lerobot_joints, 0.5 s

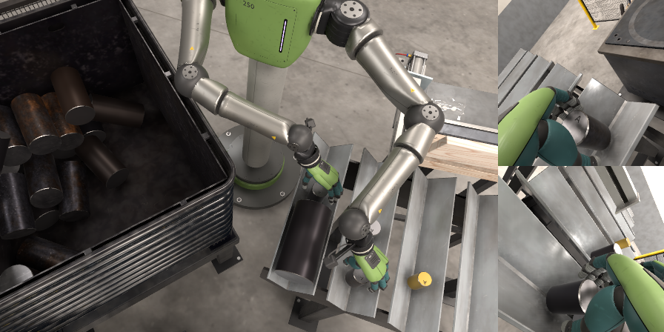R joints 80 -16 -92 70 72 -48 -10, 443 328 437, 26 2 -96, -8 100 0, 68, tips 15 5 125, 21 89 126, 4 88 125, -12 89 122, -27 89 109. L joints 85 55 -96 72 53 -79 92, 637 509 435, 0 0 -100, -39 -92 0, 72, tips 15 -3 124, 21 -90 126, 4 -91 125, -12 -89 122, -27 -93 108. Camera 936 250 1492, -41 -12 -90, -38 92 5
{"right_j1.pos": 80.3, "right_j2.pos": -16.4, "right_j3.pos": -92.5, "right_j4.pos": 69.7, "right_j5.pos": 71.7, "right_j6.pos": -48.3, "right_j7.pos": -9.6, "right_grip.pos": 71, "right_thumb_x.pos": 15.2, "right_thumb_y.pos": 5.3, "right_thumb_z.pos": 124.6, "right_index_x.pos": 20.9, "right_index_y.pos": 88.6, "right_index_z.pos": 125.5, "right_middle_x.pos": 4.1, "right_middle_y.pos": 87.5, "right_middle_z.pos": 125.3, "right_ring_x.pos": -12.4, "right_ring_y.pos": 88.8, "right_ring_z.pos": 121.7, "right_little_x.pos": -27.2, "right_little_y.pos": 89.4, "right_little_z.pos": 108.9, "left_j1.pos": 85.4, "left_j2.pos": 54.7, "left_j3.pos": -95.6, "left_j4.pos": 72.4, "left_j5.pos": 52.8, "left_j6.pos": -79.2, "left_j7.pos": 91.5, "left_grip.pos": 75, "left_thumb_x.pos": 15.3, "left_thumb_y.pos": -3.3, "left_thumb_z.pos": 124.4, "left_index_x.pos": 21.0, "left_index_y.pos": -89.9, "left_index_z.pos": 125.6, "left_middle_x.pos": 4.1, "left_middle_y.pos": -90.5, "left_middle_z.pos": 125.3, "left_ring_x.pos": -12.4, "left_ring_y.pos": -88.6, "left_ring_z.pos": 121.6, "left_little_x.pos": -27.4, "left_little_y.pos": -92.8, "left_little_z.pos": 107.8}

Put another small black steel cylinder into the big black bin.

{"right_j1.pos": 79.3, "right_j2.pos": -16.5, "right_j3.pos": -93.1, "right_j4.pos": 69.2, "right_j5.pos": 70.8, "right_j6.pos": -47.6, "right_j7.pos": -9.7, "right_grip.pos": 65, "right_thumb_x.pos": 15.2, "right_thumb_y.pos": 8.7, "right_thumb_z.pos": 124.6, "right_index_x.pos": 20.9, "right_index_y.pos": 86.1, "right_index_z.pos": 125.5, "right_middle_x.pos": 4.1, "right_middle_y.pos": 84.6, "right_middle_z.pos": 125.3, "right_ring_x.pos": -12.4, "right_ring_y.pos": 85.6, "right_ring_z.pos": 121.7, "right_little_x.pos": -27.3, "right_little_y.pos": 87.9, "right_little_z.pos": 109.2, "left_j1.pos": 84.3, "left_j2.pos": 54.5, "left_j3.pos": -95.6, "left_j4.pos": 72.0, "left_j5.pos": 52.4, "left_j6.pos": -78.3, "left_j7.pos": 92.2, "left_grip.pos": 61, "left_thumb_x.pos": 15.3, "left_thumb_y.pos": -10.9, "left_thumb_z.pos": 124.6, "left_index_x.pos": 20.9, "left_index_y.pos": -84.4, "left_index_z.pos": 125.1, "left_middle_x.pos": 4.1, "left_middle_y.pos": -85.3, "left_middle_z.pos": 124.8, "left_ring_x.pos": -12.4, "left_ring_y.pos": -85.3, "left_ring_z.pos": 121.6, "left_little_x.pos": -27.7, "left_little_y.pos": -88.8, "left_little_z.pos": 109.4}
